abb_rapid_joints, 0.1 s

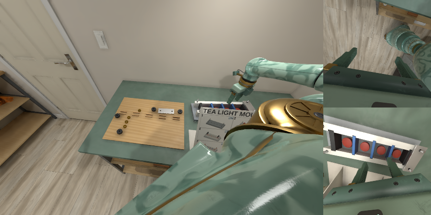R joints 86 111 -103 92 115 -82 17, 206 -664 1011, 1 -1 -100, -22 -97 1, 54. L joints 106 68 -84 127 148 -125 60, 344 290 1197, 0 0 -100, -70 -72 0, 110. Torso joints 431. Base. Head -37 49. Camera 100 -48 1465, 53 -40 -75, -60 -80 0
T_ROB_R: MoveAbsJ [85.8,110.7,-102.6,92.0,115.0,-82.2,17.4], vmax, fine, tool0;
T_ROB_R: g_MoveTo 54.3;
T_ROB_L: MoveAbsJ [105.7,68.3,-84.5,126.9,148.3,-125.4,59.9], vmax, fine, tool0;
T_ROB_L: g_MoveTo 110.0;
Set_torso [430.6];
Set_base [0.0,0.0,0.0];
Set_head [-37.1,48.6];

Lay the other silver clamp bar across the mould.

T_ROB_R: MoveAbsJ [84.2,105.8,-100.5,98.6,113.5,-83.0,18.9], vmax, fine, tool0;
Set_base [-0.1,0.0,0.0];
